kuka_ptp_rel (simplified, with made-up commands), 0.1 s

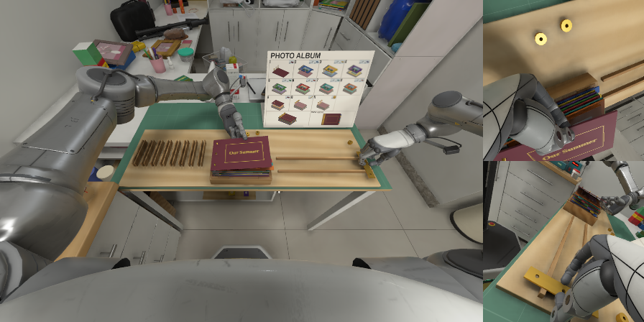R joints 30 87 -40 93 135 -76 -84, 468 -478 24, -12 14 -98, 3 99 13, 4, tips 17 36 122, 19 67 124, 7 47 75, -11 44 67. L joints 81 31 -99 59 -32 91 -130, 525 -12 107, -92 -38 -1, -4 7 100, 0, tips 18 -44 134, 18 -57 135, 7 -48 68, -12 -47 60. Torso joints 617. Base. Head 0 55. Camera 128 -2 537, 57 0 -82, 0 -100 0

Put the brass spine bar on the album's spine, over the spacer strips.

R: GRIP(0.0)
